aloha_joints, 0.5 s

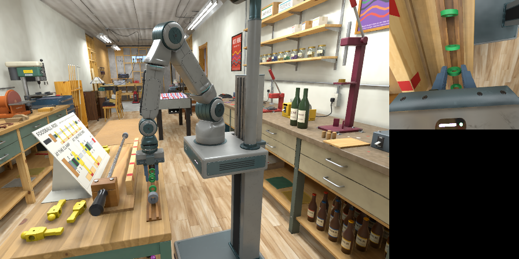R joints -30 31 -9 139 24 11 93, 365 123 34, 0 0 -100, -100 7 0, 29. Torso joints 590. Base. Camera 408 988 457, -25 -93 -25, -96 27 -3
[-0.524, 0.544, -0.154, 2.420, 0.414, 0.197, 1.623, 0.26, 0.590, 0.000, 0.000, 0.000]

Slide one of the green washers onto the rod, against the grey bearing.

[-0.335, 0.379, -0.226, 2.444, 0.250, 0.337, 1.526, 0.00, 0.590, 0.000, 0.000, 0.000]
